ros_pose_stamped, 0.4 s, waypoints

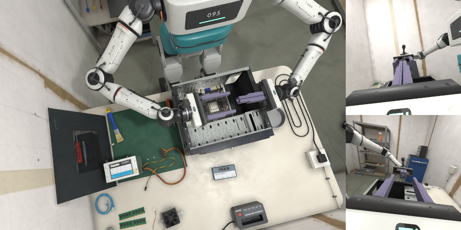R 444 2 1041, 0 99 -14, 100 0 0, 64. L 443 50 1039, 0 -96 28, -100 0 0, 1. Base. Camera 608 -260 1802, -22 5 -97, 25 97 -1
right_pose: {position: {x: 0.4444, y: 0.0024, z: 1.0410}, orientation: {x: -0.532, y: -0.535, z: -0.463, w: 0.466}}
right_gripper: {position: 0.0638}
left_pose: {position: {x: 0.4432, y: 0.0501, z: 1.0394}, orientation: {x: 0.423, y: -0.425, z: 0.566, w: 0.566}}
left_gripper: {position: 0.0013}
base: {forward: 0.0000, left: 0.0000, turn_left: 0.000}

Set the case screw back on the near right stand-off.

right_pose: {position: {x: 0.4433, y: 0.0054, z: 1.0410}, orientation: {x: -0.532, y: -0.534, z: -0.463, w: 0.465}}
right_gripper: {position: 0.0578}
left_pose: {position: {x: 0.4432, y: 0.0482, z: 1.0398}, orientation: {x: 0.424, y: -0.425, z: 0.566, w: 0.565}}
left_gripper: {position: 0.0000}
base: {forward: 0.0000, left: -0.0001, turn_left: 0.000}
